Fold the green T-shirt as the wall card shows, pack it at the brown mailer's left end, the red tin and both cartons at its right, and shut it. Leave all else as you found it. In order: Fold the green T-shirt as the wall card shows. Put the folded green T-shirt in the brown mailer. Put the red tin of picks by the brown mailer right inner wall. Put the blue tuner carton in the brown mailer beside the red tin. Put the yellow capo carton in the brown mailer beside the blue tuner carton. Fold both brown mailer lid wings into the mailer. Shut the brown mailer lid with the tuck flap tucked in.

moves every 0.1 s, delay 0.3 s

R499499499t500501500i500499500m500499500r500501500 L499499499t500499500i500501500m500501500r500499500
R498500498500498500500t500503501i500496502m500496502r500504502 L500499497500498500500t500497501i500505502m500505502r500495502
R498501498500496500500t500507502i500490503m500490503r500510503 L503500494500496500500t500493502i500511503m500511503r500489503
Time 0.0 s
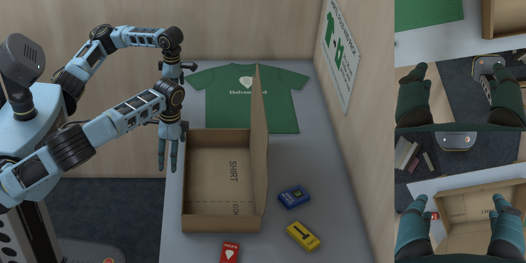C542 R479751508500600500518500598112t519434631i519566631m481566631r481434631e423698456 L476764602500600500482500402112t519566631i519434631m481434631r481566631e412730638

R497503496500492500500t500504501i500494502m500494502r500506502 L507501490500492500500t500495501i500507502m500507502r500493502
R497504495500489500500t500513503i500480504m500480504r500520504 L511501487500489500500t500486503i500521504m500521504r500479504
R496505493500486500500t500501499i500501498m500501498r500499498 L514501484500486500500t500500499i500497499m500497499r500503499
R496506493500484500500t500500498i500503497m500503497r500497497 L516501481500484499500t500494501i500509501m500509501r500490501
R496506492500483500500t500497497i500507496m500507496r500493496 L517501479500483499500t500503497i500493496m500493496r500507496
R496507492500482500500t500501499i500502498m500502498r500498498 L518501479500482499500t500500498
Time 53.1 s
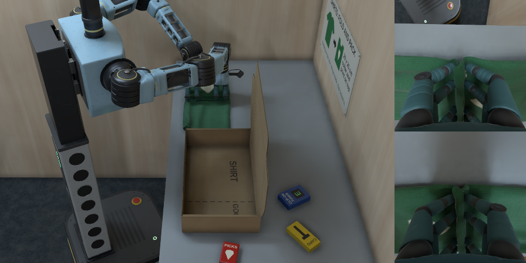C542 R522805648500600501499501400015t518484630i519515630m481514630r481485630e502726578 L493805648500600500501500600015t518516630i519485630m481485630r481515629e445714695

R500503499t500509498i500487496m500487496r500513496 L500503500t500489497i500516495m500515495r500486495
Rt500515495i500479491m500478491r500522491 Lt500483493i500526488m500525489r500476489
R500502499t500520491i500471484m500471484r500529484 L499502500t500479490i500531482m500531482r500470483
Rt500517492m500473485r500526485 Li500525485m500527485r500473485
Rt500518491i500473484m500471482r500528483 Lt500482491i500526484m500528483r500472483
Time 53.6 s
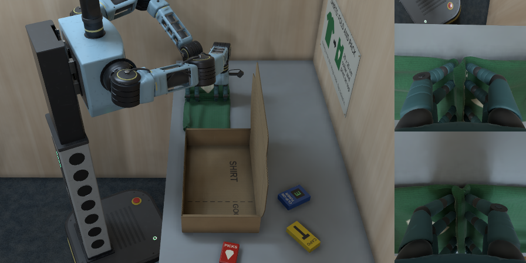C542 R522805648500600500499500400014t518484630i519514630m481514630r481486630e502726578 L493805648500600500501500600014t518515630i519486630m481486629r481514629e445714695

Ri500473483r500529482 L499502499i500527483m500529482r500471482
R499502499t500519490m500471481
hold
hold
R500503499
L499503500
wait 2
L499502499
hold
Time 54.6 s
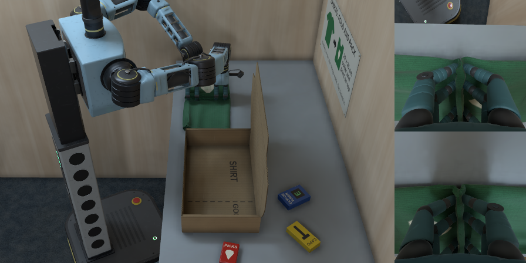C542 R522805648500600500499500400003t518489628i519508628m481510629r481490628e502726578 L493806648500600500501500600003t518511628i519492628m481490628r481511628e445714695

hold
L499503500
hold
hold
R500502499 L499502499
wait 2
R499499499 L499499500
R500495498 L499495500
R500490498 L499490500
R500485498m500470481 L499485499
R499481499499500499500 L499481499
R499479499 L499478499
R499477499 L500477500
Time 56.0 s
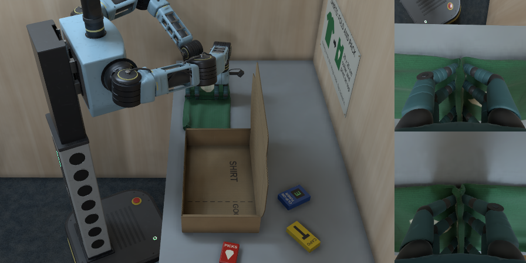C542 R523803648500600500499500400003t518489628i519508628m481510629r481491628e503725577 L493803649500600500501500600003t518511628i519492628m481490628r481511628e444713695

R499477499 L500477499
R499477498 L500477499
R500477499 L500478499
R500477499 L500478499
R500477499 L500477499
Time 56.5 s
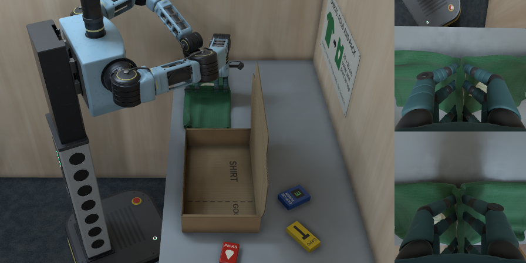C542 R522794648501600500499500400003t518489628i519508628m481510629r481490629e504720576 L493794649500600500501500600003t518511628i519492628m481490628r481511628e442708697

R499478499 L499477499
R499477499 L499477499
R499477499 L500477499
R499477499 L500477500
R500477498 L500477500
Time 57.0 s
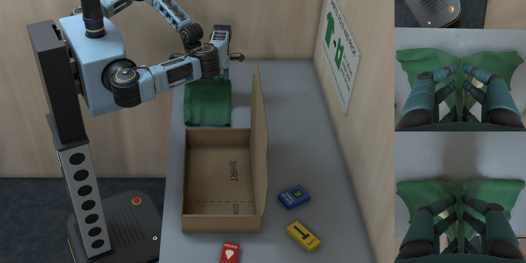C542 R522785648501600499499500400003t518489628i519508628m481510629r481490629e505715575 L494784649500600500501500600003t518511628i519492628m481490628r481511628e440704698

R499477499 L499477499
R499477499 L499477499
R499477499 L499478499e498488498
R500477499 L500478499
R500477499 L500477499
